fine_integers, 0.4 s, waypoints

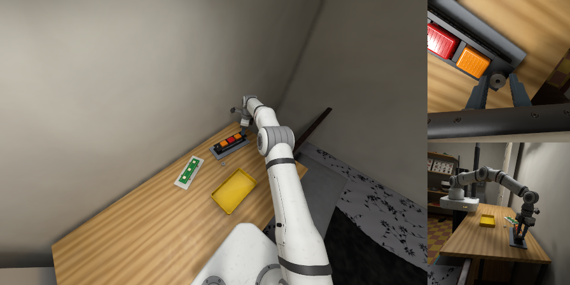R 583 532 964, 0 -1 -100, 89 46 -1, 32. Base. Head 45 50. Camera -21 204 1633, 46 45 -77, 71 -71 0
58295,53161,96428,16274,26827,-231,3249,0,0,0,7828,8711

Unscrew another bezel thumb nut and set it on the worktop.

58252,53134,96386,26181,17181,-116,3248,21,0,0,7823,8710
